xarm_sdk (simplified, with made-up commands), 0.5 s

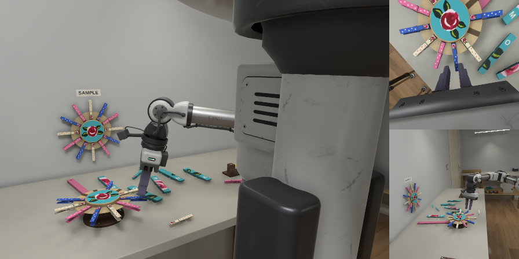R 690 14 87, 13 21 -97, 91 -41 4, 20. Base. Camera 33 285 398, 81 -54 -20, -55 -83 2
arm.set_servo_cartesian([690.2, 14.2, 87.3, 177.7, -14.1, 66.6])
arm.set_gripper_position(157)
base.move(0.0, 0.0, 0.0)

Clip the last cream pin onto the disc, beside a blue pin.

arm.set_servo_cartesian([617.4, -58.1, 72.8, 177.1, 11.5, 87.8])
base.move(0.0, -0.1, 0.0)
